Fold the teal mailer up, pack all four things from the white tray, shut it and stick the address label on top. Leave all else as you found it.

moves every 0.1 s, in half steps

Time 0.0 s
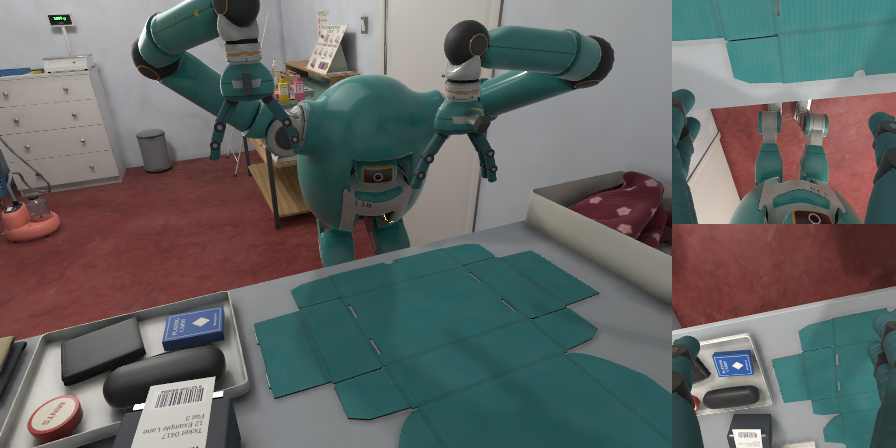C527 R460551431500600500598500521126t500425646i512574647m488574647e405513476 L552569433499600500402499480126t500575645i512426647m488426647e620524462

hold
R500494500 L500494500e501506496
R499478502e500482503 L500478500e498514486
R500462503e501468506 L499462502498500499500e495512482
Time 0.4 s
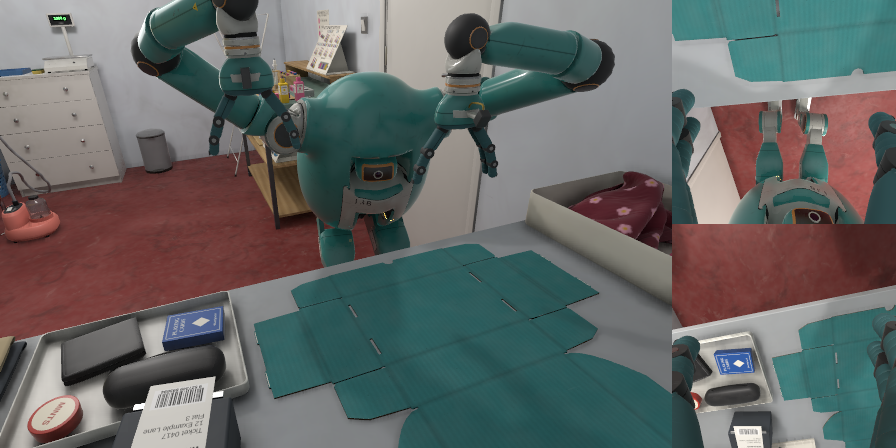C527 R460547432500600500598500521126t500425646i512574647m488574647e405511476 L552565434499600500402499480126t500575645i512426647m488426647e620525461

R500452503498500499500e503458507 L499452502e491502484
R500452500e504452508 L500452500e491492489
R500456500e505450506 L500456500e491488491
R501466498e504452505 L500466500e493490495
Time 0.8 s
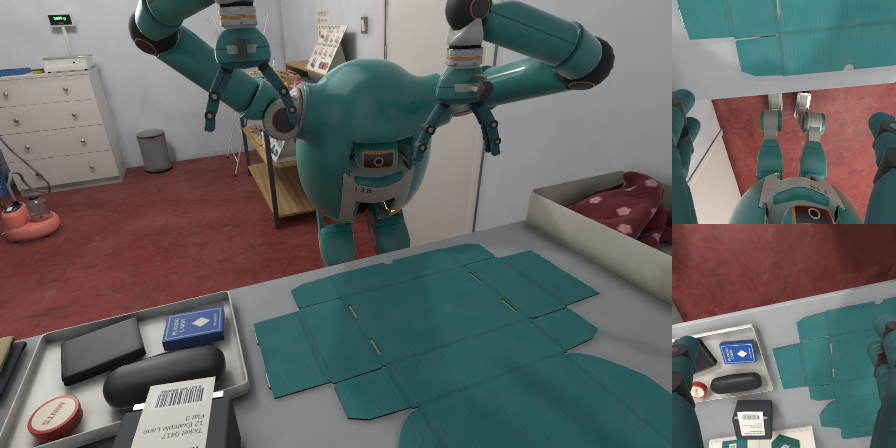C527 R460537432501600499598500521126t500425646i512574647m488574647e406501478 L552555434500600499402500480126t500575645i512426647m488426647e618524458

R500484497502500501500e503464502 L500484497502500501500e495500494
R500500497e501486498 L500500497e496510495
hold
hold
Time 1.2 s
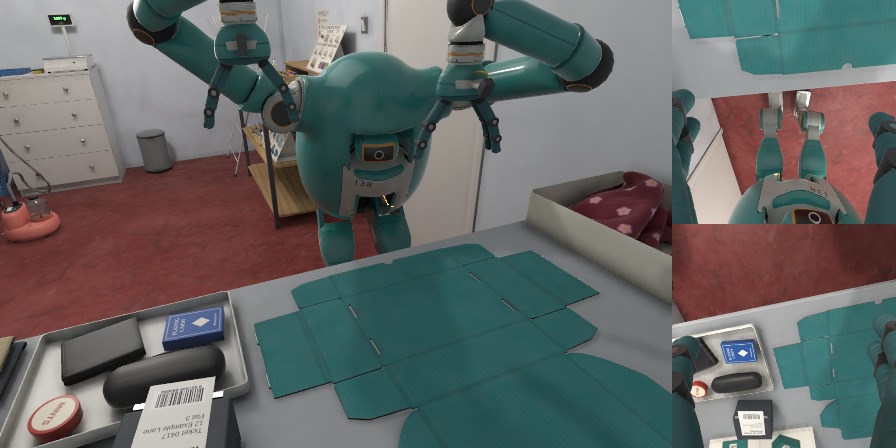C527 R460536431500600500598500521126t500425646i512574647m488574647e406496478 L552554433499600500402499480126t500575645i512426647m488426647e617525457

hold
hold
B500498501
B500494504
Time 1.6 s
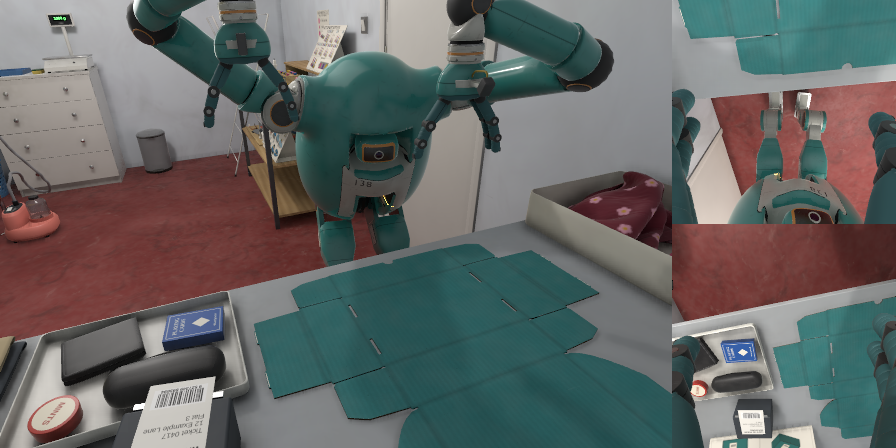C527 R460536431500600500598500521126t500425646i512574647m488574647e406496478 L551554433499600500402499480126t500575645i512426647m488426647e617525457

B499487509
B499480514
B499474517
B499470519
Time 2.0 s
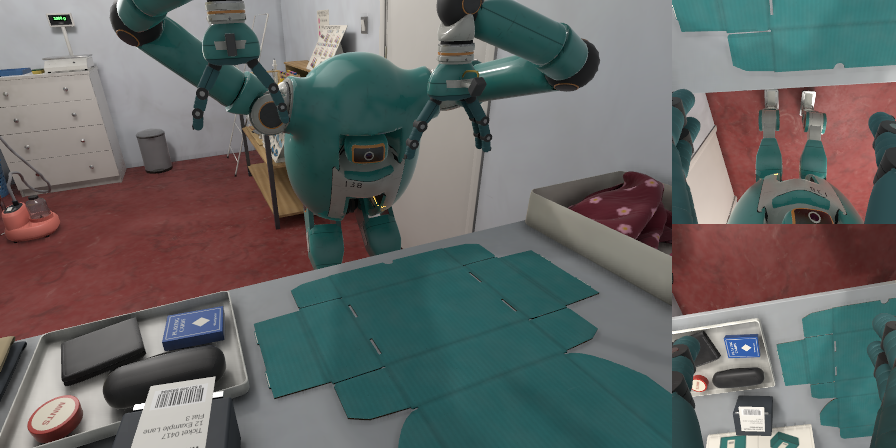C527 R456536427500600500597500525126t500425646i512574647m488574647e400496472 L547554434499600500403499476126t500575645i512426647m488426647e612525460

B499468521
B499467522
B499468522
B499470520
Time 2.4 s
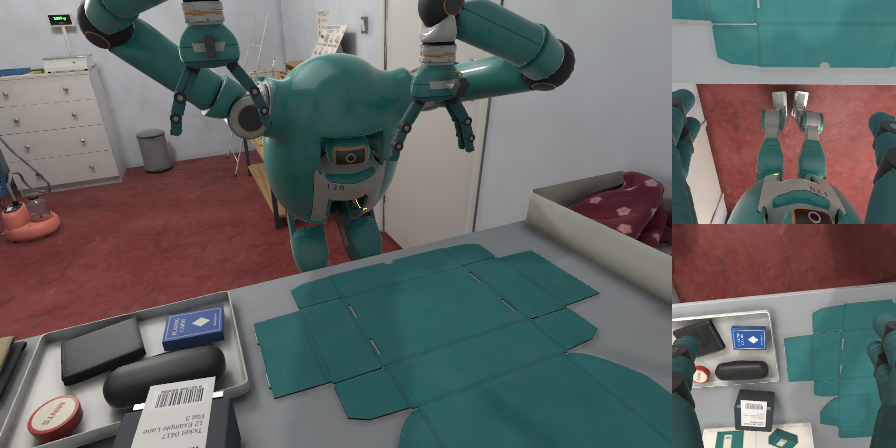C527 R449536421500600500595500532126t500425646i512574647m488574647e390496462 L539554433499600500405499469126t500575645i512426647m488426647e603525464

B499474517
B499479514
B500486510
B500493505
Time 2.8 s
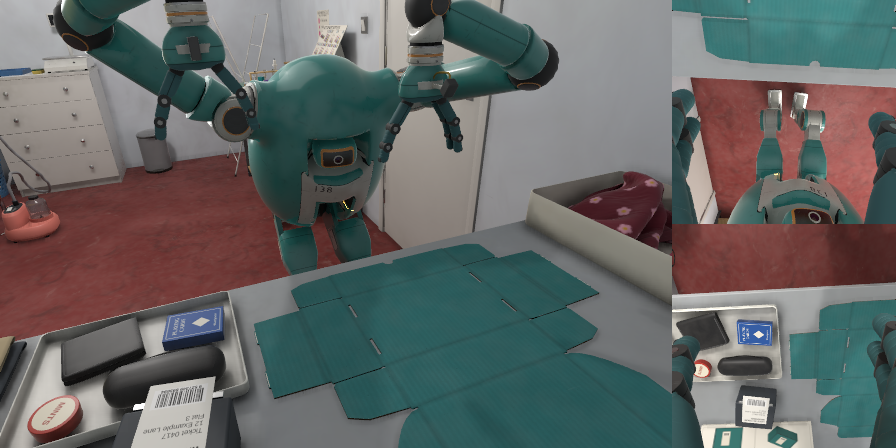C527 R445536417500600500594500535126t500425646i512574647m488574647e384496455 L535554432499600500406499466126t500575645i512426647m488426647e597525466

hold
hold
hold
L500500500
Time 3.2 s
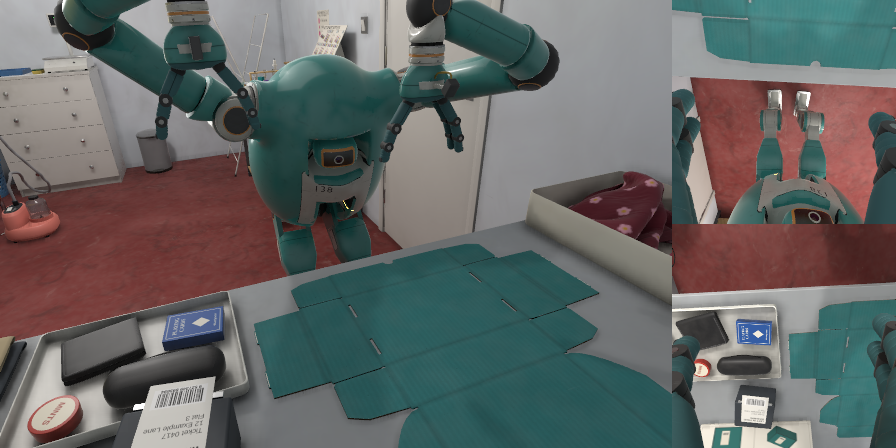C527 R445536417500600500594500535126t500425646i512574647m488574647e384496455 L535554433499600500406499466126t500575645i512426647m488426647e596525466

hold
hold
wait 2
R501502496498502499500
R501504491498504496500
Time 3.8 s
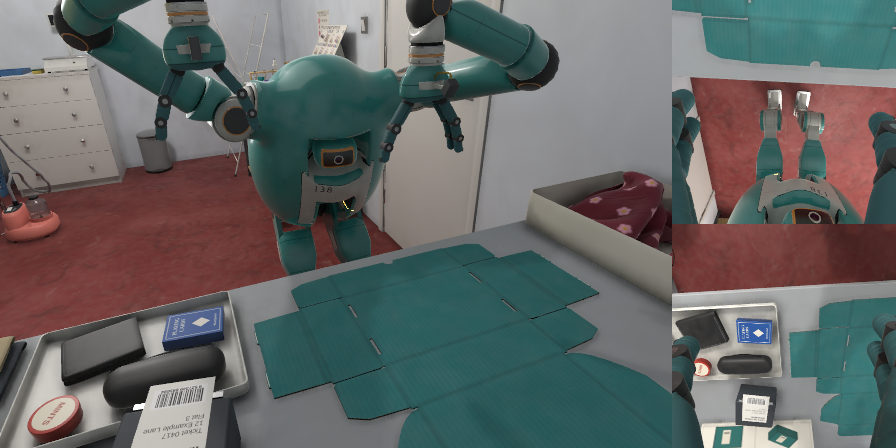C527 R445536416501600499594499534126t500425646i512574647m488574647e384496455 L535554433499600500406499466126t500575645i512426647m488426647e596525466

R501504484496506492500
R503506475492510490500
R503510468491514489500
R504510463490516486500e488512499
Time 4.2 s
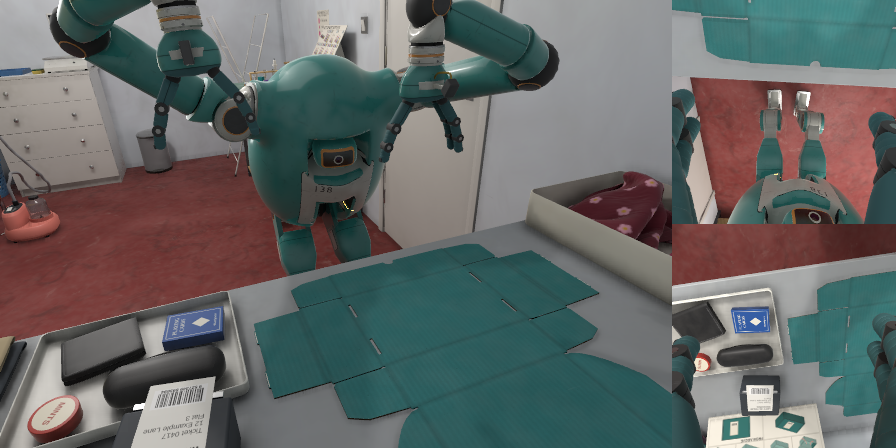C527 R446538410509599494596493527126t500425646i512574647m488574647e382499454 L535554433499600500406499466126t500575645i512426647m488426647e596525466

R505510455488518482500e486516500
R507512449485520480500e483522496
R506514443484522477500e480528493
R505514437484524474500e480532493
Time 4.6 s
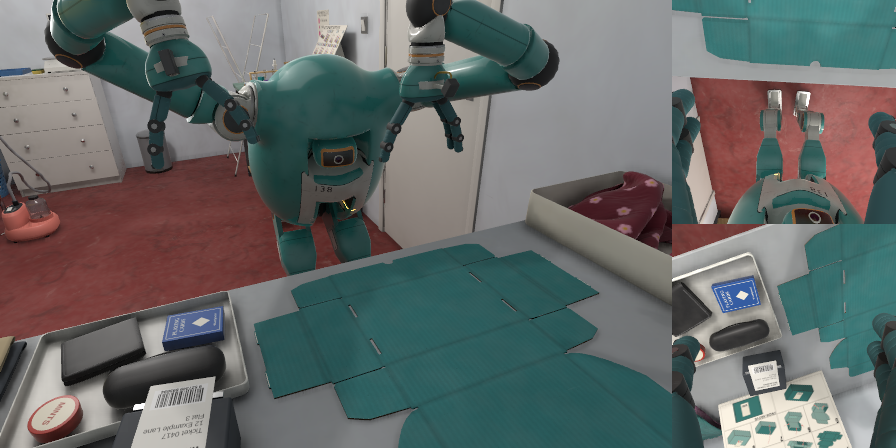C527 R448540398523595481597479512126t500425646i512574647m488574647e379503453 L535554433499600500406499466126t500575645i512426647m488426647e596525466

R505512430483526471500e479536492
R506512426483526469500e480538491
R505512423483526466500e480540491
R505512420483526466500
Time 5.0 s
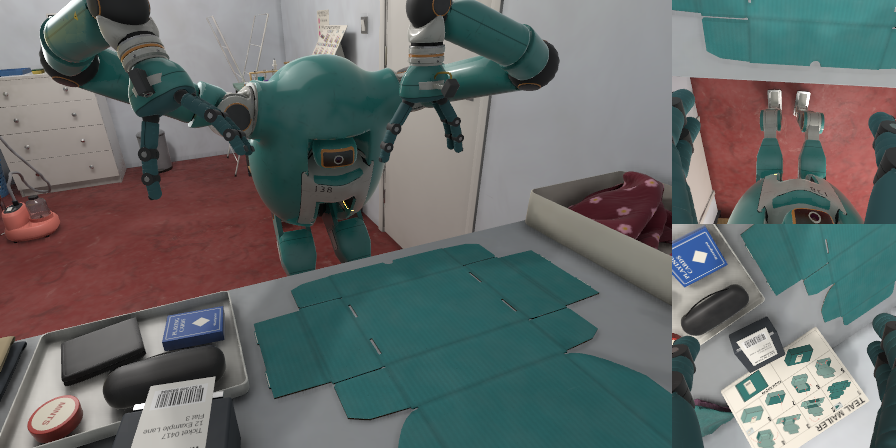C527 R450543381540584464590456497126t500425646i512574647m488574647e374511451 L535554433499600500406499466126t500575645i512426647m488426647e596525466

R507510417482526463500
R509510418482526460500
R510510419481524457500e484562481
R514510424481522455500
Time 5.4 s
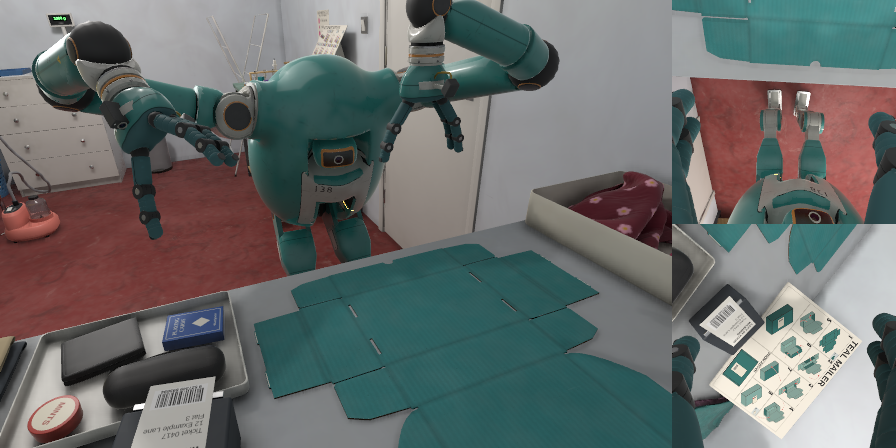C527 R453544363555563446570430489126t500425646i512574647m488574647e371522448 L535554433499600500406499466126t500575645i512426647m488426647e596525466

R519506428481518455500
R521508432481516455500
R526504438480512452500e504556476
R533504445477508452500e507560476
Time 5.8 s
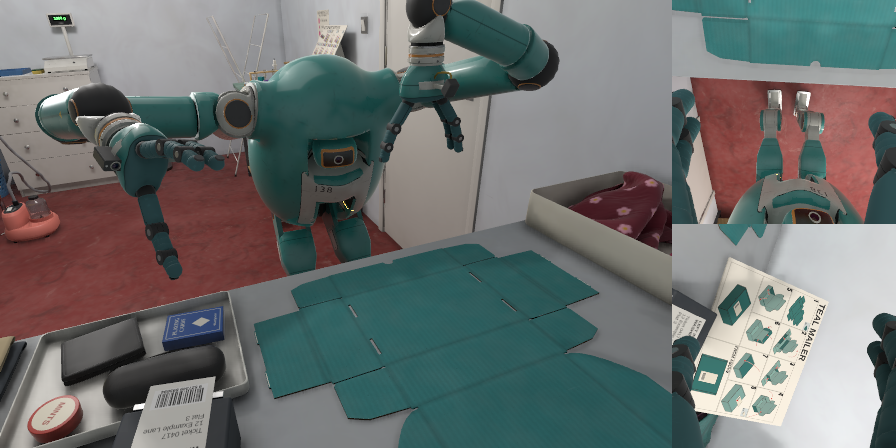C527 R459544348566533432540408494126t500425646i512574647m488574647e370537443 L535554433499600500406499466126t500575645i512426647m488426647e596525466

R538502453475502456500e514564473 Le498500499
R542502464473496459500e517564473
R546500476471492465500e521558473
R553504491470486474500
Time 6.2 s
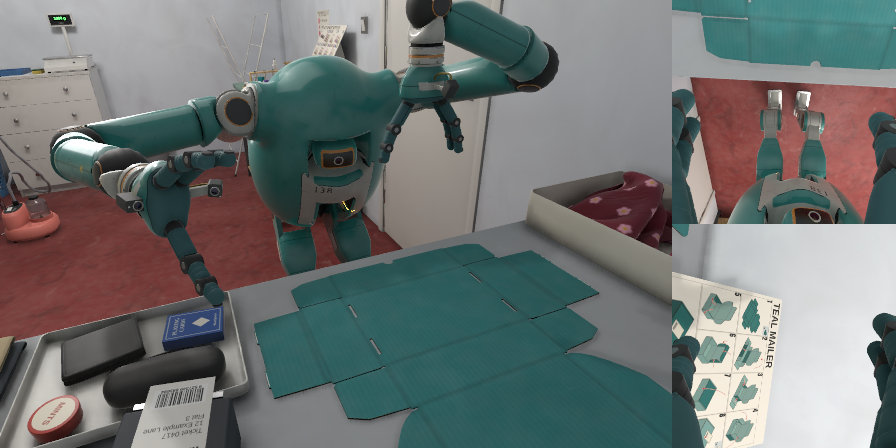C527 R470544341574498433511402515126t500425646i512574647m488574647e374550436 L535554433499600500406499466126t500575645i512426647m488426647e596525466

R555504502465482483500e528546473
R558518511467480491500e530546475
R563522522468478500500e533540474
R565526529469474505500e534532475
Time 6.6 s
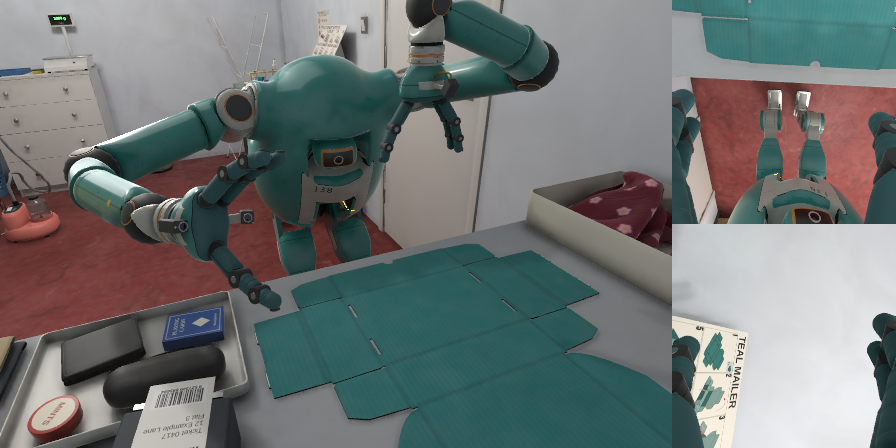C527 R483546345583479448501408539126t500425646i512574647m488574647e381559430 L535554433499600500406499466126t500575645i512426647m488426647e596525466

R570534539469470510500e534524475
R574540547468468514500e538522473
R574546554467464519500e537518475
R572550561467462523500e541512473
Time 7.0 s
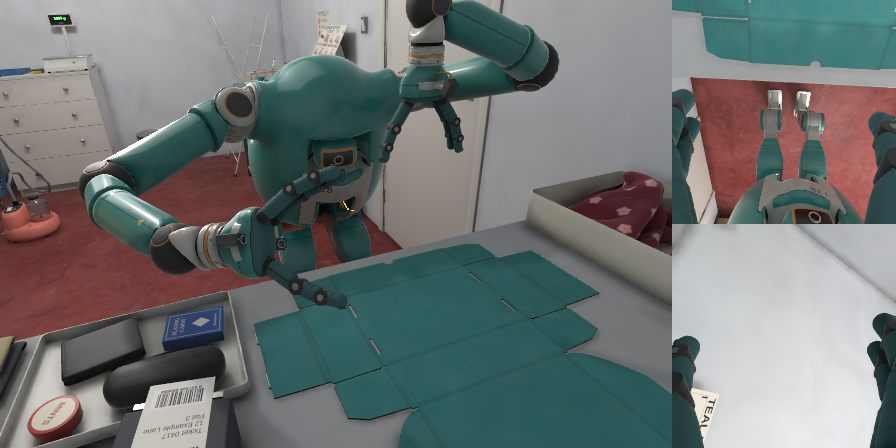C527 R499556357595479477498421561126t500425646i512574647m488574647e390565425 L535554433499600500406499466126t500575645i512426647m488426647e596525466

R566552563464460526500e540504474
R558554563463460528500e541498473
R551558560461460531500e541494473
R540560555459458535500e543488474
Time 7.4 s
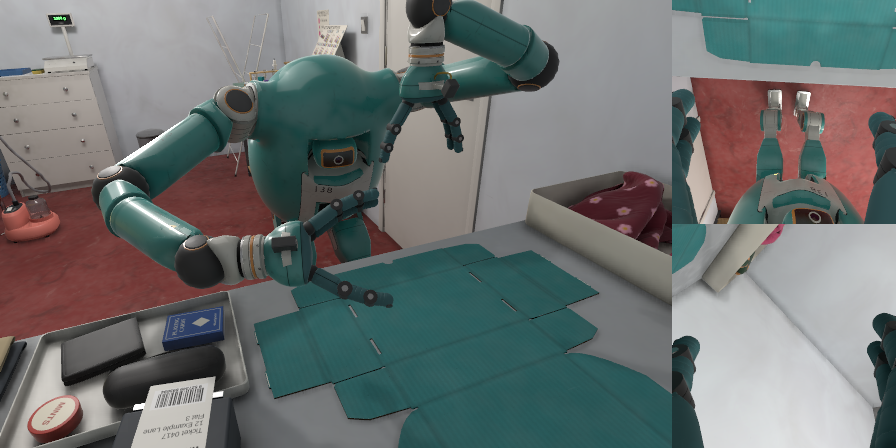C527 R512568371599499510491441580126t500425646i512574647m488574647e399565419 L535554433499600500406499466126t500575645i512426647m488426647e596525466

R527560546459460537500e543484474
R515560535460462540500e542480475
R504560525459462542500e543478477
R492556514460464543500e542474478
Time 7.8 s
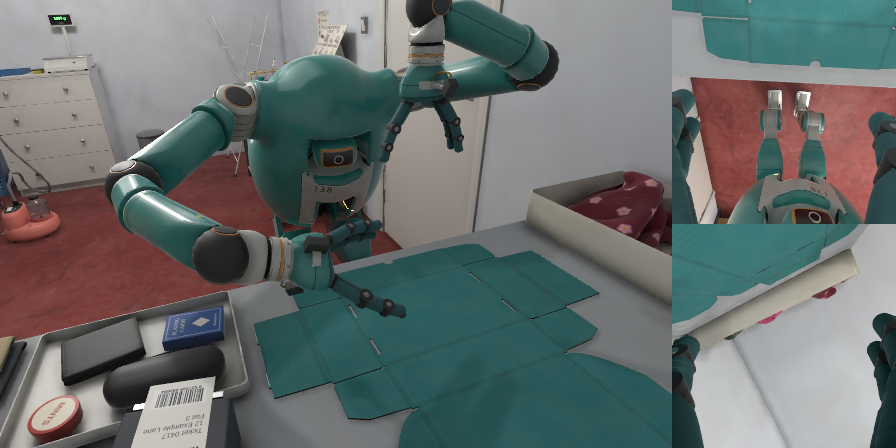C527 R514582379588534533480465591126t500425646i512574647m488574647e408562414 L535554433499600500406499466126t500575645i512426647m488426647e596525466

R482554502465468544500e537470482
R471550492466470545500e537470482
R464540485469474544500e536472484
R460532477472478544500e534470487
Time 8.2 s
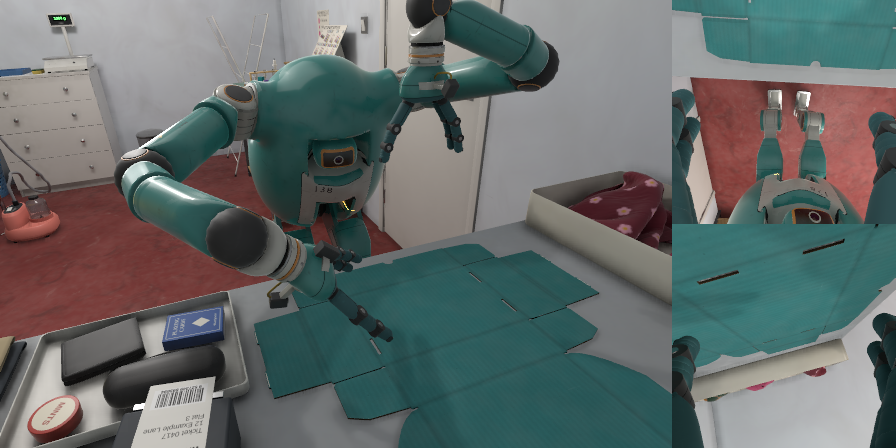C527 R507593377564568536469480593126t500425646i512574647m488574647e416556410 L535554433499600500406499466126t500575645i512426647m488426647e596525466

R456522472475480543500e535470488
R453516469477484543500e531472490
R451506468480488542500e530474492
R453498469482490539500e526472494
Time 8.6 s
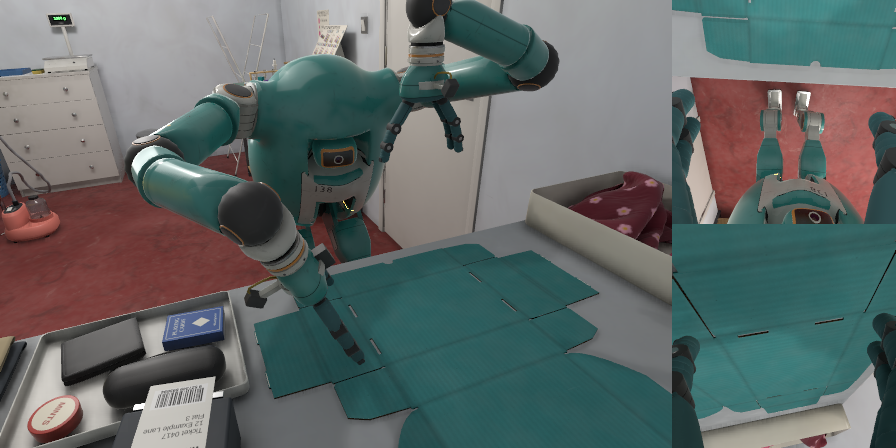C527 R496597369535590528464486592126t500425646i512574647m488574647e423550408 L535554433499600500406499466126t500575645i512426647m488426647e596525466

R453492469482492536500e521474495
R457490470484494533500e523480494
R462486474488496531500e524484497
R466484479489496526500
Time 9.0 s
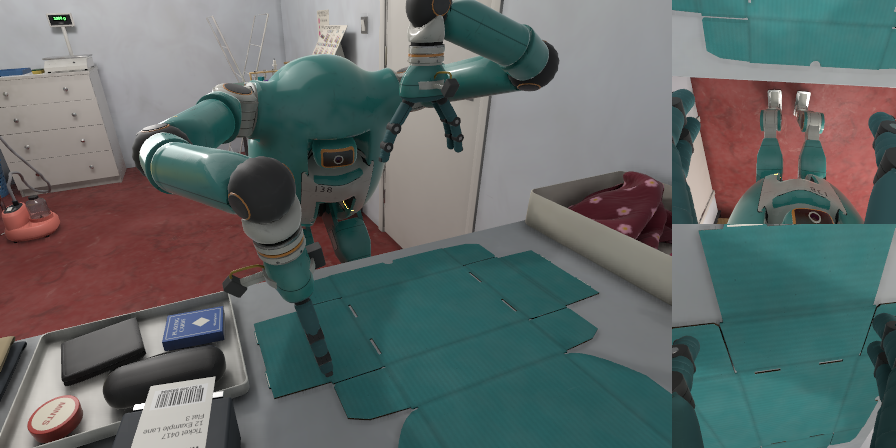C527 R486595363511598518463487592126t500425646i512574647m488574647e428545407 L535554433499600500406499466126t500575645i512426647m488426647e596525466

R469484481491498523500
R474484484492500519500
R479486488494500515500
R484490491496500512500
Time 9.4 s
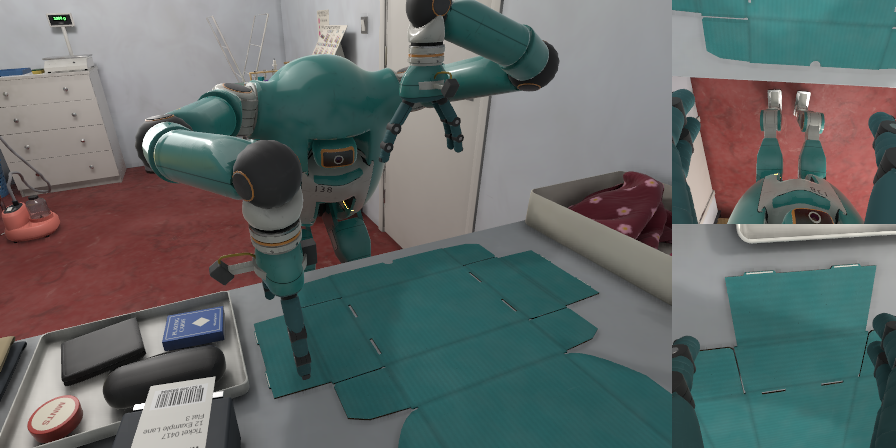C527 R480591359498599512465488593126t500425646i512574647m488574647e430541407 L535554433499600500406499466126t500575645i512426647m488426647e596525466

R492492494497500508500
R497496498
hold
R498500499
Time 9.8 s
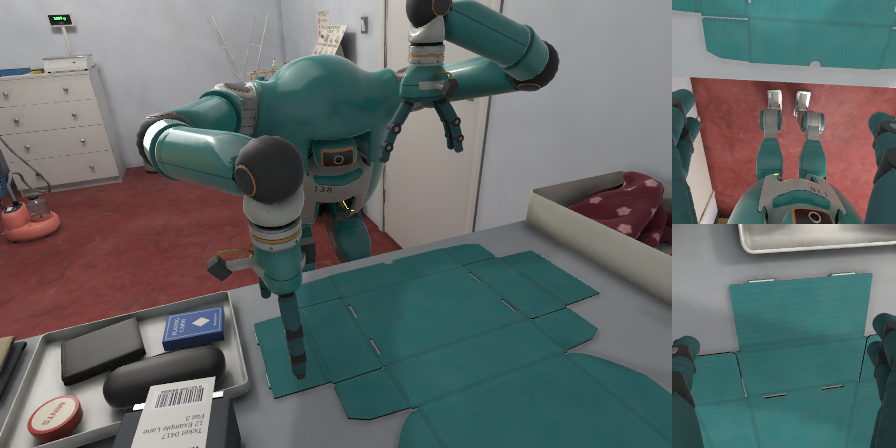C527 R479591359496599511465488593126t500425646i512574647m488574647e431540407 L535554433499600500406499466126t500575645i512426647m488426647e596525466

hold
hold
R502542501t500505500i500495500m500495500 L514508490499482502500t500493500i500507500m500507500e515482518
R502578501 L528516481498460506500t500488500i500512500m500512500e529468535
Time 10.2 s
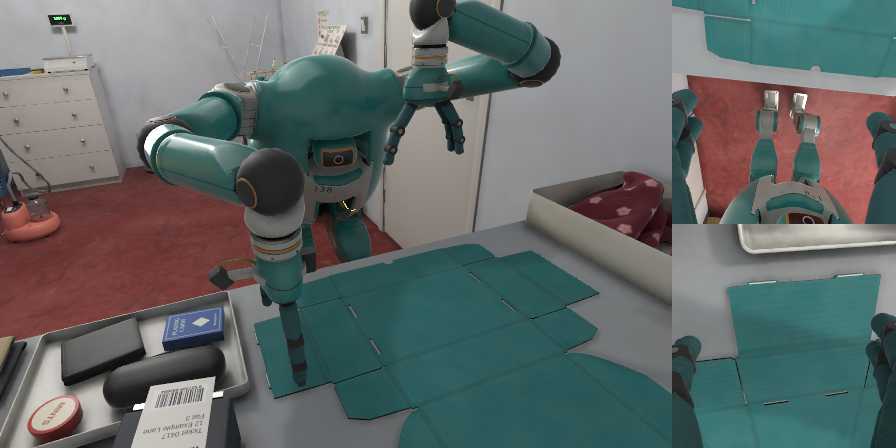C527 R479597359496599512465488593126t500428646i512571647m488571647e431542407 L537555431498600499410498457124t500571646i512430647m488430647e598523468

R500560500 L541522470496440509500t500489500i500511500m500511500e536478540
R500518500t500504500i500496500m500496500 L551526462495428511500t500491500i500511500m500511500
Rt500503501i500498501m500498501 L556528461495422511500t500493500i500511500m500511500
Rt500512503i500491502m500491502 L556530461496420512500t500494500i500511500m500511500
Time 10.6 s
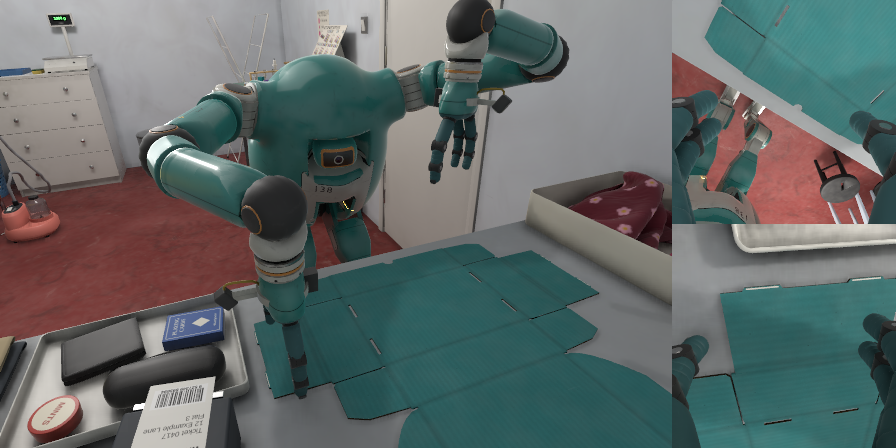C527 R480602359496599511465488593117t500433646i512567647m488567647e430546407 L548561423492599493447490416097t500559646i512445647m488445647e605522475

Rt500501500i500499500m500499500 L555530460496420512500t500494500i500511500m500511500
Rt500509502i500493501m500493501 L555530460496420512500t500494500i500511500m500511500
Rt500495498i500503499m500503499 L555530460500422514500t500493500i500511500m500511500
Rt500503500i500498500m500498500 L556530461502422518500t500492500i500509500m500509500
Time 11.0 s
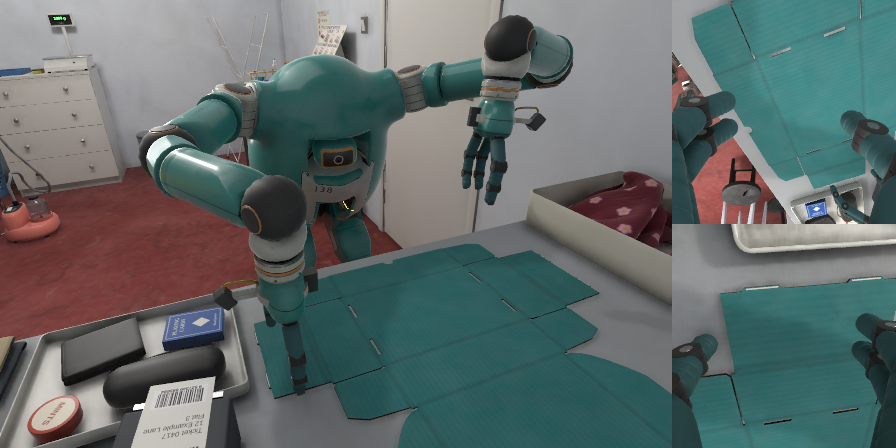C527 R479602359496599511465488593108t500437647i512563648m488563648e430546407 L560568414487598487506487401077t500552646i512457647m488457647e611527480

Rt500494498i500504499m500504499 L556530461501422520500t500491500i500505500m500505500
Ri500503499m500503499 L555530460501422520500t500491500i500503500m500503500
L555530460503422520500t500491500
L555530460503422520500t500497499i500506499m500506499
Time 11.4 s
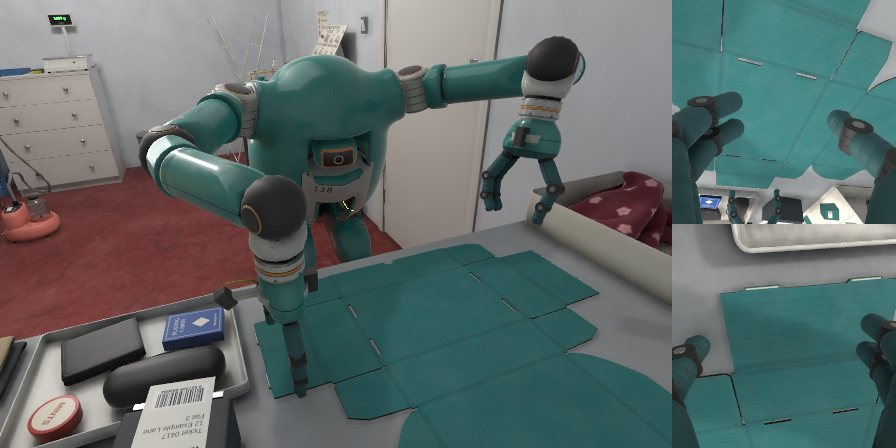C527 R479602359496599511465488593115t500433646i512565647m488565647e430546407 L572574405482596479562495422063t500541646i512461647m488461647e614531484

L554530462504424522500t500498500i500501500m500501500
L554530462506424526500t500494499i500505499m500505499
L555530460509424529500t500498500i500498500m500498500
L555530460509426529500
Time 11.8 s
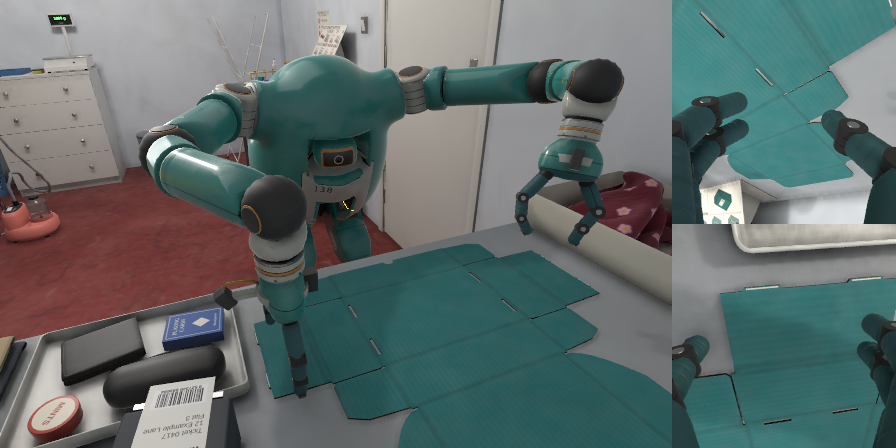C527 R479602359496599511465488593116t500433646i512566647m488566647e430546407 L584581396476593473594515469056t500538645i512464646m488464646e615536484

L555530460509426529500
L551534462509428529500
L543548469508440523500
L533564477506456516500
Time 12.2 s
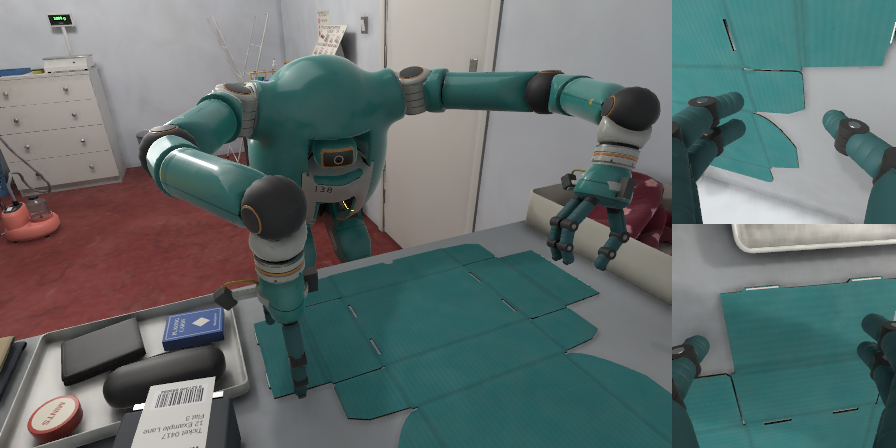C527 R479602359496599511465488593116t500433646i512566647m488566647e430546407 L595590388473590467592534518059t500539646i512462646m488462646e614541482

L518566485501476508500
L505558496
L500534500
L499512502
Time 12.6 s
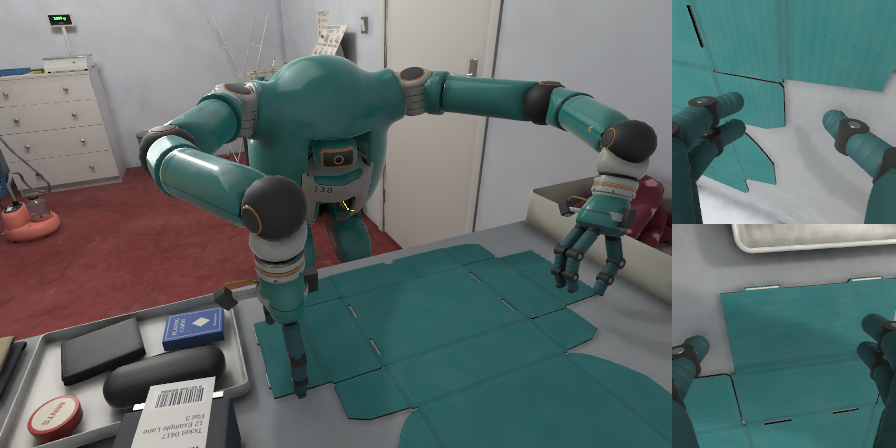C527 R479602359496599512465488593116t500433646i512566647m488566647e430546407 L596600387473590466590537524059t500539646i512462646m488462646e614547482

hold
hold
R505510506 L493508495
R509518511 L487518491
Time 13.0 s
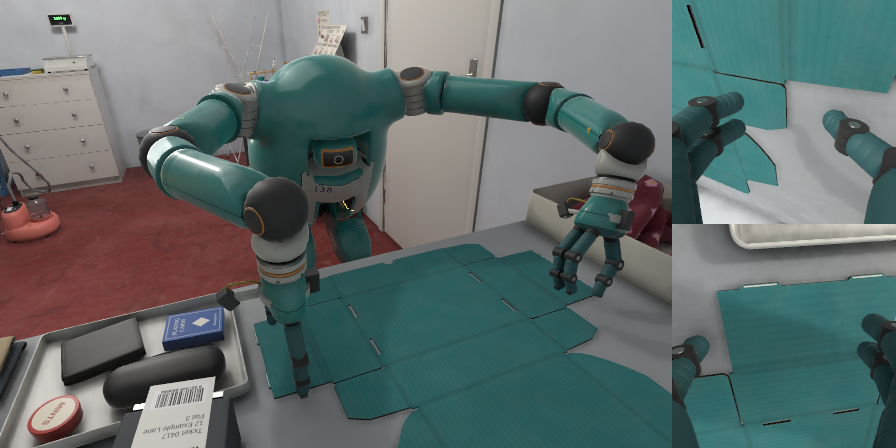C527 R480603360496599511465488593116t500433646i512566647m488566647e430546407 L595602386473590466590537524059t500539646i512462646m488462646e614547482

R507522507 L490522493
R502522501 L497520498
R500518500 L500518500
R500512500 L500514500
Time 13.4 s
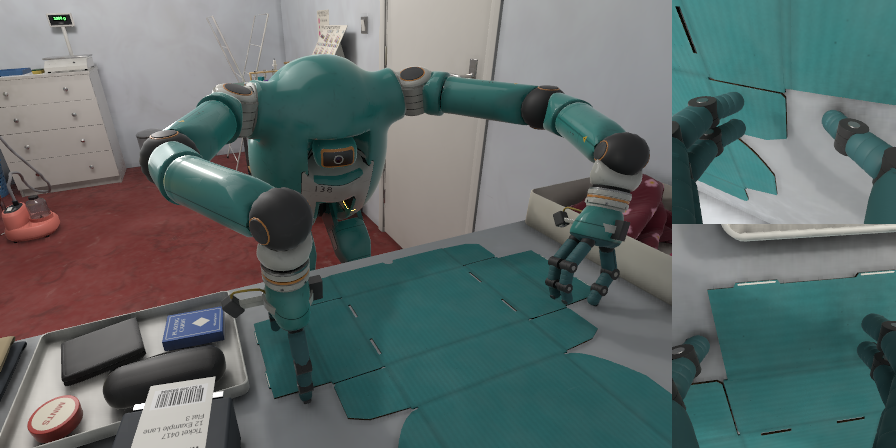C527 R481606360496599511465489593116t500433646i512566647m488566647e430548407 L594605385473590465590536524058t500538645i512462646m488462646e613549481

R500512500
Lt500502500
hold
hold
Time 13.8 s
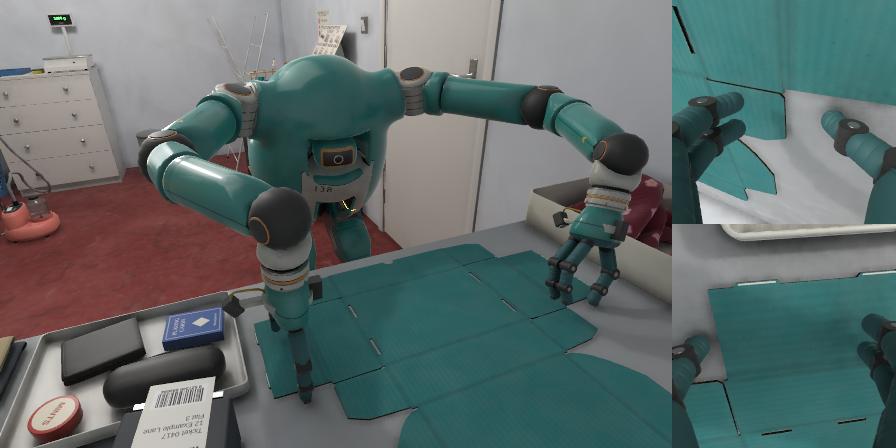C527 R481606360497599510465490593115t500433646i512566647m488566647e429548407 L594605385474590465590536524058t500537645i512462646m488462646e613549481

R493506520 L491506520t500503501
R487502540 L483504542t500504501
R482500551 L482504553e529486545
R482500553t500504501 L481504555t500504501
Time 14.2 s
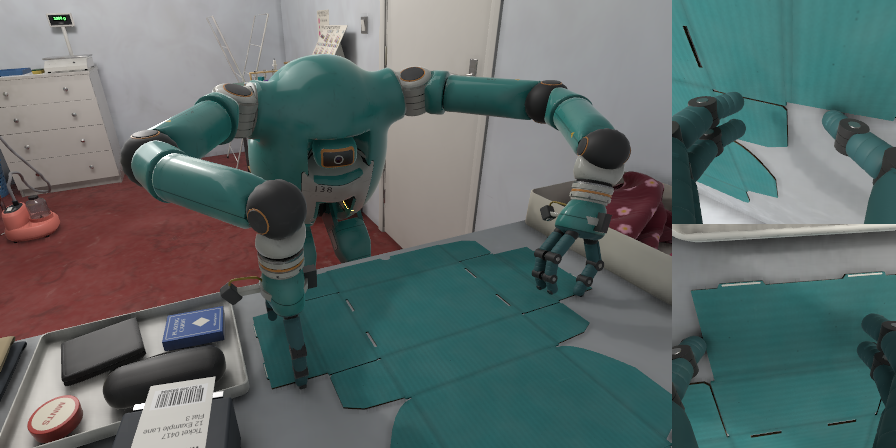C527 R478606369496599511465489593118t500431645i512566647m488566647e422548408 L591605394474590465590536524059t500539645i512462646m488462646e617547487

R482502553 L481506558
R482502553502500501500 L480506557
R479500554t500504501 L480506557
R479500554 L480506557
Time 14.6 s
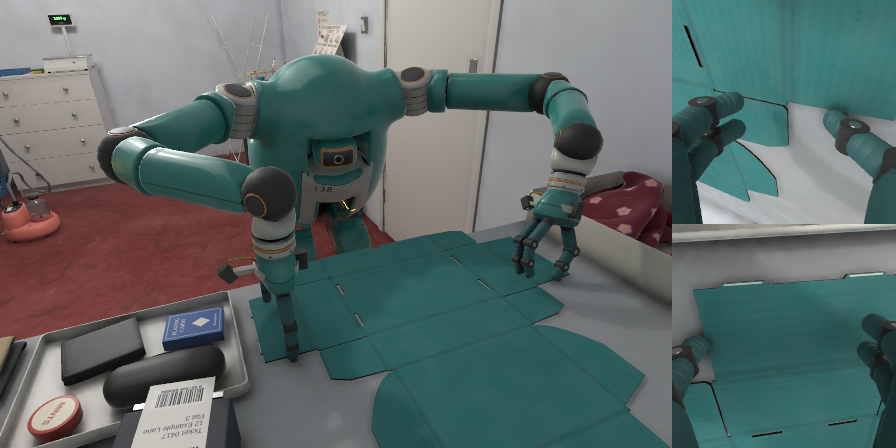C527 R473606380496599510465489593116t500433645i512566647m488566647e411547411 L587605405474590465590536524060t500539646i512462646m488462646e622544497

R482500553 L480506557
R483500552 L480506557
R483500552 L481506558
R482500553t500502500 L481506558t500503500
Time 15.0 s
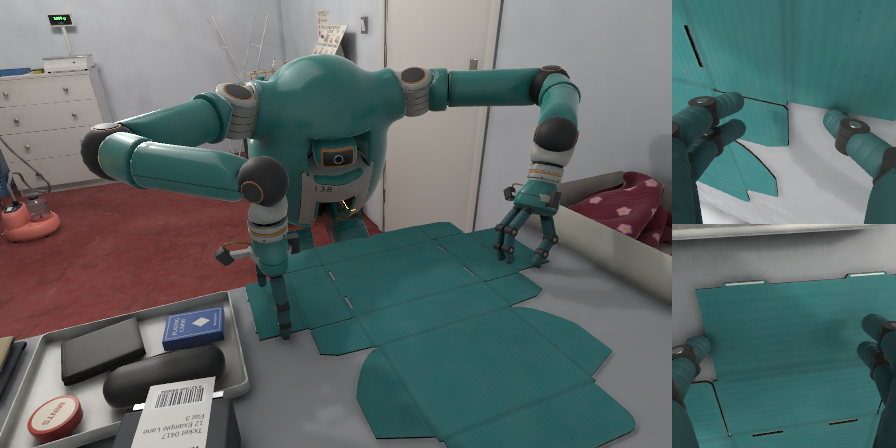C527 R469606392496599511465488593115t500434646i512566647m488566647e403545414 L583605417474590465590536524060t500539646i512462646m488462646e626542506

R482500553 L480506557
R484500547 L480504552
R492492526 L488498531
R499482504t500499500 L499488509
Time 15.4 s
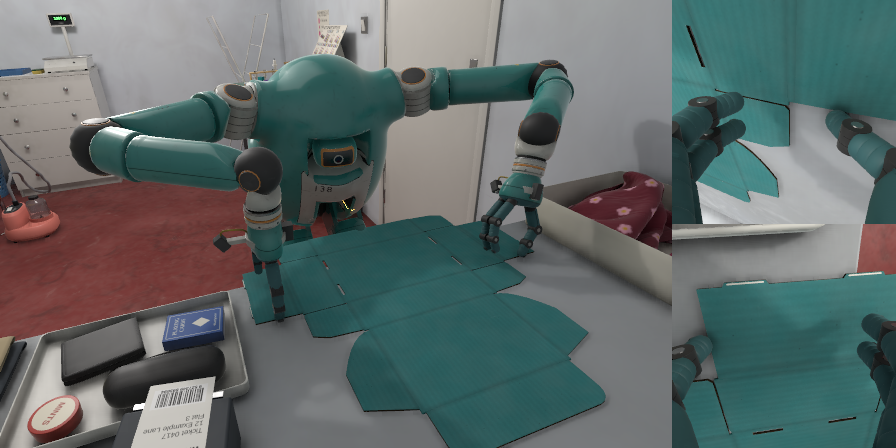C527 R466605400496599511465488593114t500435646i512566647m488566647e398544417 L580604425474590465590536524062t500541646i512462646m488462646e627539513

R503466495 L502468497t500500501
R502456494t500498500 L502456494t500498500
R501470496 L501468498
R501490498
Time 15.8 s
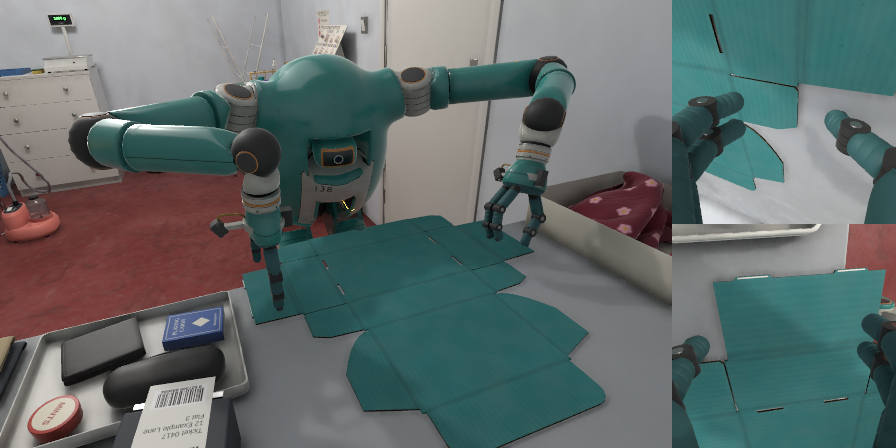C527 R467598399496599511465488593116t500433646i512566647m488566647e398541417 L580597425473590466590536524061t500540646i512462646m488462646e627537513

L500500500
Lt500499500
B499500500
B490501500
L500500500 B476501500
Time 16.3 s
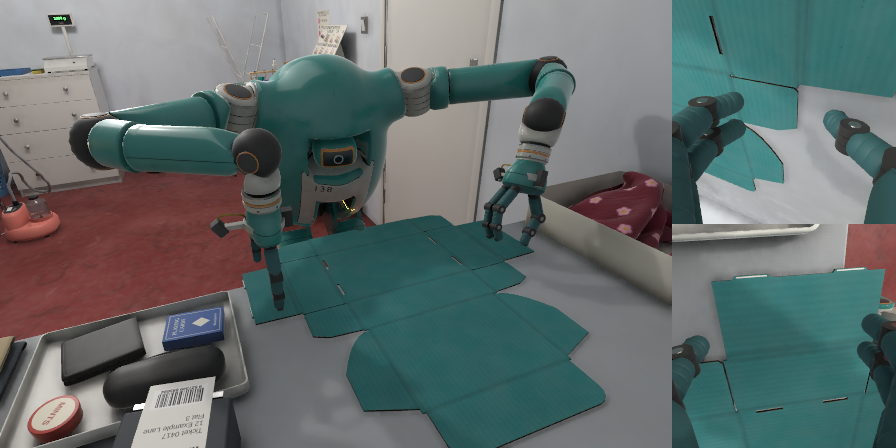C527 R467599400495599512465487593116t500433646i512566647m488566647e398541418 L580598425473590466590536524060t500539646i512462646m488462646e627537514

B463501500
B458501500
B463501500
B477501500
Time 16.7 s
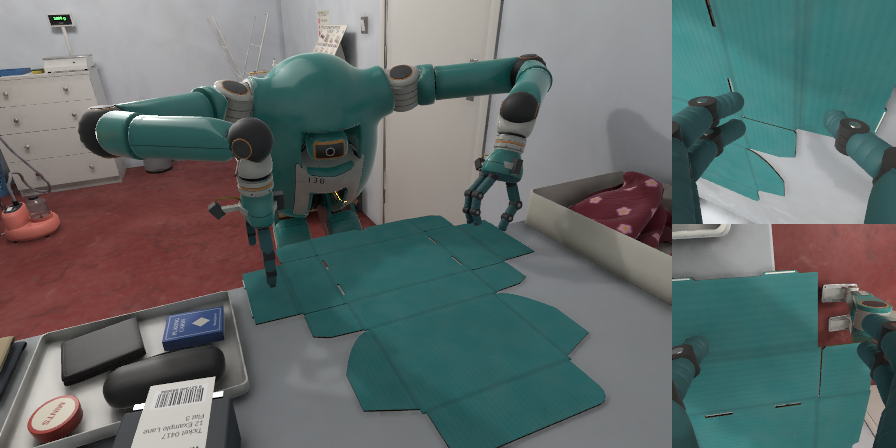C527 R461598417496599511465488593116t500433646i512566647m488566647e392541434 L574597442473590465590536524060t500539646i512462646m488462646e621537530

hold
hold
hold
hold
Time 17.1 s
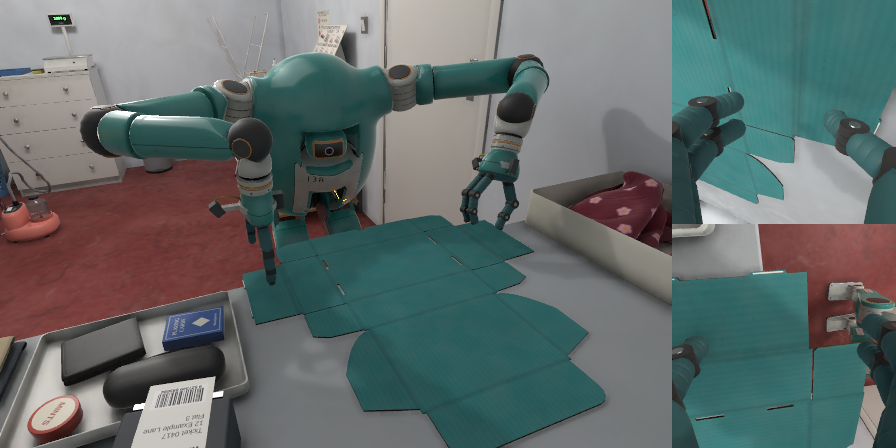C527 R461599418495599512465487593116t500433646i512566647m488566647e392541435 L574598443473590466590536524060t500539646i512462646m488462646e621537532

hold
hold
hold
R522500503498500499500 L504500488501500506500
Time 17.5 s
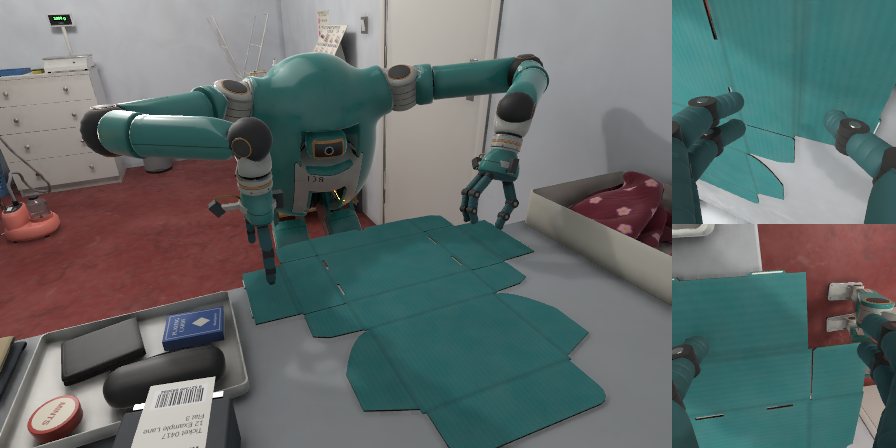C527 R461599418495599512465488593116t500433646i512566647m488566647e392541435 L574598443473590466590536524060t500539646i512462646m488462646e621537532

R550500508497500498500 L507498476502502511500
R575500511496500499500 L511500464502502514500
R591500513494500498500 L514500456503502517500
R597500515494500498500 L514500452503502520500
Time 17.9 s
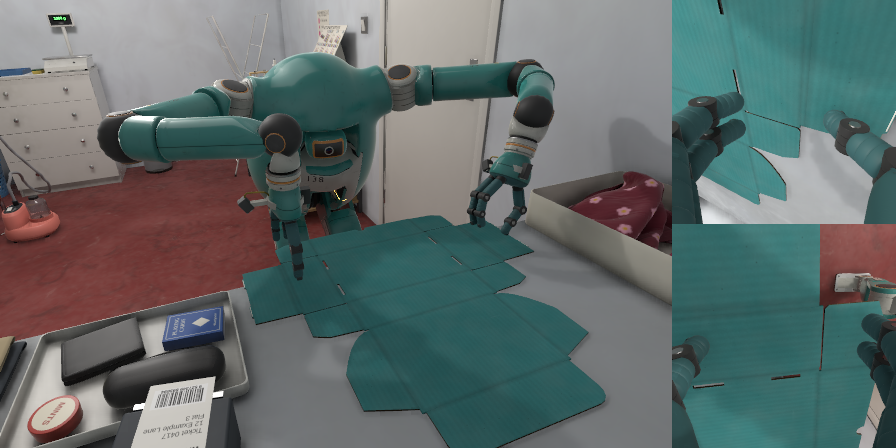C527 R476598421497600508465491593116t500433646i512566647m488566647e404544430 L576597436463587468586545524060t500539646i512462646m488462646e620541527

R599498516492502497500 L514500452502502521500
R597498515492502497500 L513500453502502521500
R597500515495500497500 L514500452503502520500
R598502517493500495500 L514500452505502518500
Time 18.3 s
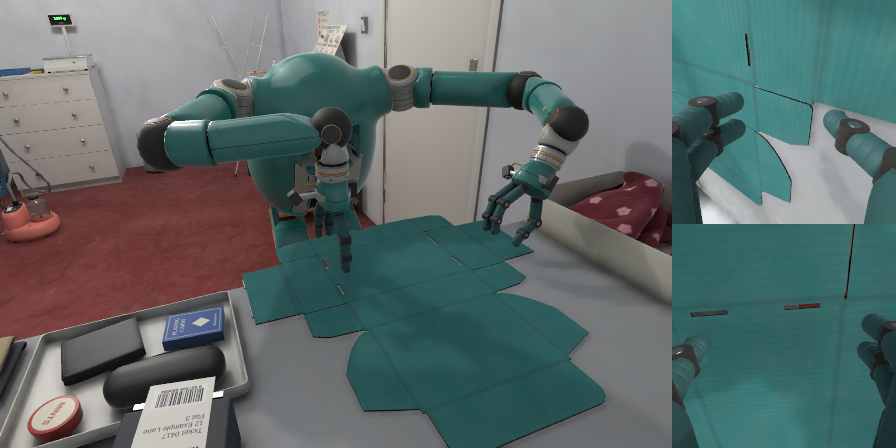C527 R497598424498600504465496594116t500433646i512566647m488566647e423546426 L579597425449581471578558524060t500539646i512462646m488462646e617547517

R597506519492500497500e586498496 L514498452503502520500
R594512522 L514498452503502520500
R588520525 L513500453503502520500
R573524522 L512500459503502517500
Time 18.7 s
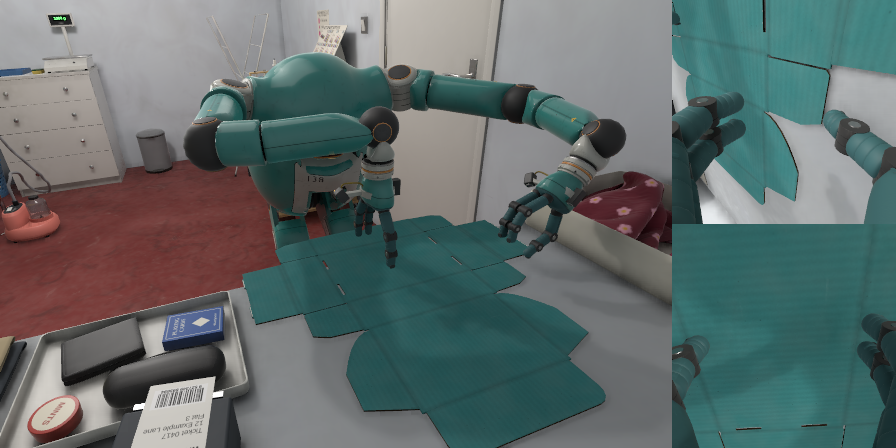C527 R518601429499600500465499594116t500433646i512566647m488566647e443547426 L581596415436573475569569524060t500539646i512462646m488462646e610552505

R552520517 L508500471502500511500
R526510511 L503500485
hold
R500500500
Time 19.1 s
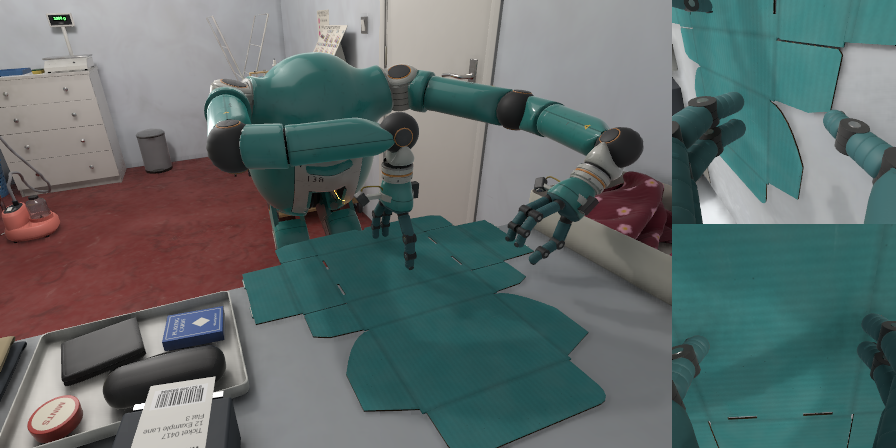C527 R525603432499600500465500594116t500433646i512566647m488566647e450549428 L582596411432569475565572524060t500539646i512462646m488462646e606554499

hold
L502502501500500500500
hold
R499500502494500498500 L500502500
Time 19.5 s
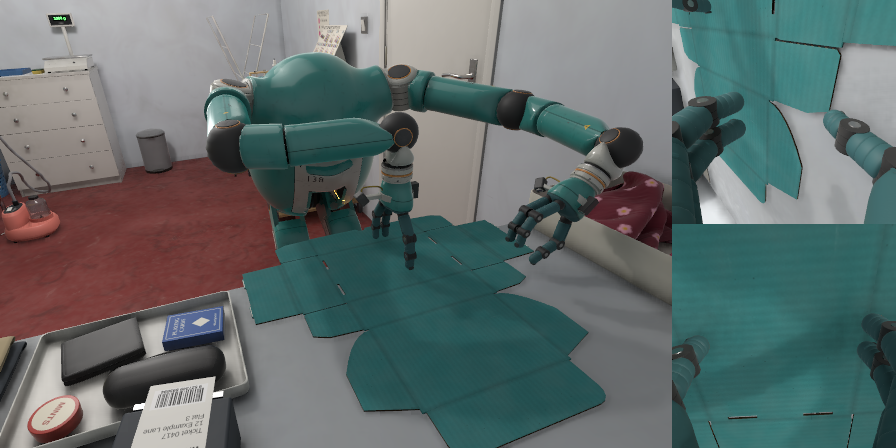C527 R525603431500600500465500594116t500433646i512566647m488566647e450549428 L582596411432570475565572524060t500539646i512462646m488462646e606554499

R499498504483500493500 L500508500
R500496507475500490500 L500512500
R500496507472500490500 L500514500
R500500507472500490500 L498514499
